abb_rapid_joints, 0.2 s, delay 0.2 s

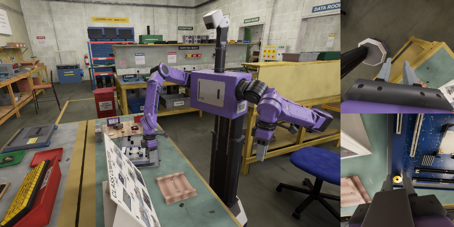R joints 113 -4 28 75 -21 -53 75, 549 -52 30, 0 0 -100, -33 -94 0, 29. L joints 144 114 49 132 -43 -142 -1, 329 420 176, 0 0 -100, 99 17 0, 33. Torso joints 806. Base. Camera 1037 675 599, -62 -71 -34, -75 66 -2
T_ROB_R: MoveAbsJ [113.1,-4.4,28.3,75.1,-20.9,-53.4,75.2], vmax, fine, tool0;
T_ROB_R: g_MoveTo 29.3;
T_ROB_L: MoveAbsJ [143.8,114.3,48.6,131.6,-43.2,-141.8,-1.4], vmax, fine, tool0;
T_ROB_L: g_MoveTo 32.8;
Set_torso [806.1];
Set_base [0.0,0.0,0.0];

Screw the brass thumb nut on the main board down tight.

T_ROB_R: MoveAbsJ [107.7,3.4,39.3,74.9,-35.9,-60.0,28.0], vmax, fine, tool0;
T_ROB_L: MoveAbsJ [143.9,114.4,48.4,131.7,-43.5,-141.7,-1.5], vmax, fine, tool0;
Set_torso [807.1];
